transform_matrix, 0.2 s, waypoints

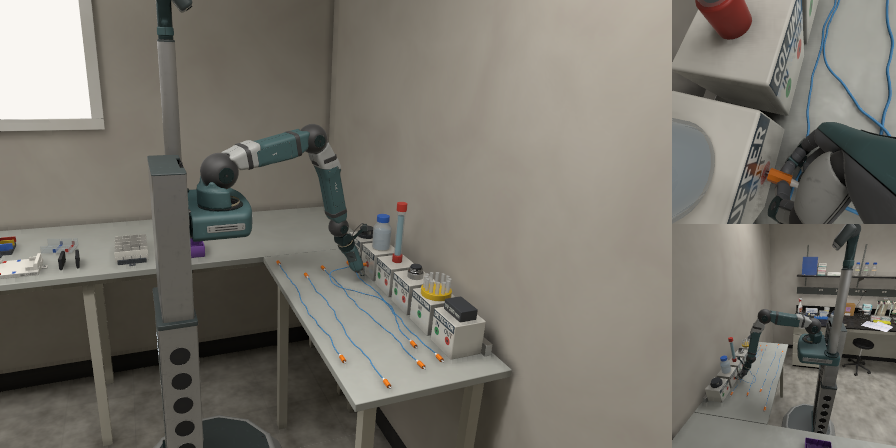R 632 151 43, 58 61 -54, -3 -64 -76, 0, tips 16 36 105, 18 58 108, 7 45 63. Camera -190 -1581 897, 35 87 -34, 93 -36 4
matrix: 0.815 -0.031 0.578 0.632 -0.459 -0.643 0.613 0.151 0.353 -0.765 -0.539 0.043; gripper: 0.000; thumb: 0.016 0.036 0.105; index: 0.018 0.058 0.108; middle: 0.007 0.045 0.063

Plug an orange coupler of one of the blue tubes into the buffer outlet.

matrix: 0.810 -0.021 0.586 0.650 -0.461 -0.639 0.616 0.152 0.361 -0.769 -0.527 0.050; thumb: 0.021 0.059 0.090; index: 0.024 0.034 0.090; middle: 0.007 0.045 0.062
